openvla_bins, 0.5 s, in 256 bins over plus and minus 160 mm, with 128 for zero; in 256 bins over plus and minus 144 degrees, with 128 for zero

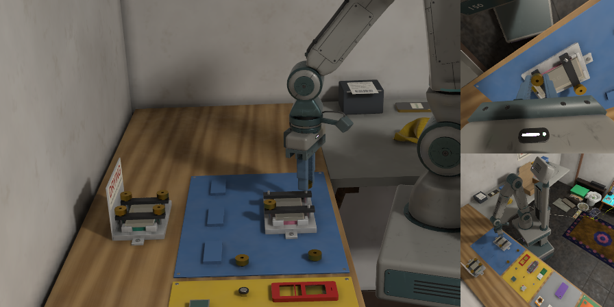R 163 60 1457, 4 93 37, -46 35 -82, 24. Camera 1484, -5 -92 -38

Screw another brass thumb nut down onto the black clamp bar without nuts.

128 132 129 129 128 128 36
